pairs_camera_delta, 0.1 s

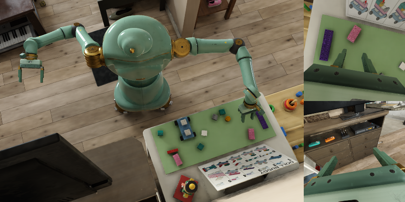R -710 -121 1631, -2 100 1, -100 -2 -9, 110. L 553 103 1604, 14 69 71, -95 29 -10, 48. Base. Camera 1635, -1 -35 -94

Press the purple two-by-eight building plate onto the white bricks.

R: position x=+0 y=+0 z=+0 | L: position x=+52 y=-9 z=+5 rotation rx=-0.1 ry=+0.2 rz=-0.3
